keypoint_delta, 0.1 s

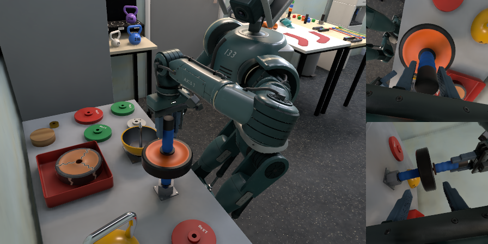R 3 577 836, -9 0 -100, 0 -100 0, 62. L -15 478 677, 1 100 0, -82 0 -57, 42. Base. Camera 1507, 3 55 83, 100 -6 0

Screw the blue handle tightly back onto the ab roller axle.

R500500500 L500500500523500480478500520 B500500500
